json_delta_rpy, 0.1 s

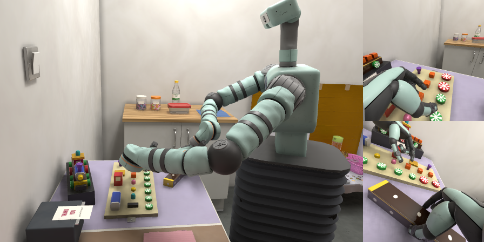R 398 153 23, 3 26 -97, 99 -12 0, 24, tips 13 13 104, 13 61 105, 6 38 53. L 519 261 58, -23 -67 -71, -93 36 -3, 20, tips 13 -17 104, 13 -62 105, 5 -37 63. Base. Camera 145 1145 517, 24 -93 -27, -96 -26 5

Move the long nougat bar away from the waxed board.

{"right": {"position": {"x": 0.2, "y": 0.0, "z": -0.5}, "grip": 0.11}, "left": {"position": {"x": 0.2, "y": 0.0, "z": -0.9}}}
